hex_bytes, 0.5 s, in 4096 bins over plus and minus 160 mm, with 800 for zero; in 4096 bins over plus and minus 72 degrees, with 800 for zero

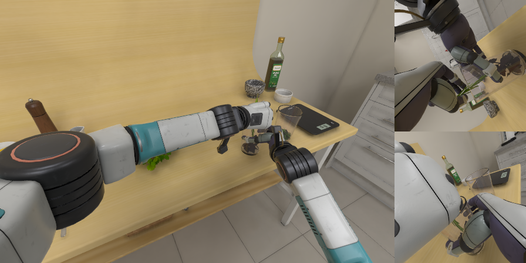R 196 388 517, -60 37 70, 76 0 65, 73, tips 15 5 122, 21 96 121, 4 90 123, -13 89 119, -28 89 104. L 189 320 522, 16 32 93, -99 0 16, 9, tips 14 -36 122, 23 -61 123, 6 -59 123, -8 -29 68, -17 -31 61. Camera 469, 0 59 80, 100 0 0

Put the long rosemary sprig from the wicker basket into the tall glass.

8008008008008008005F3800800800800800800800800800800800800800800800800800800800800800DB18088428048037C68048017BD8048037FE8127FA8047F4
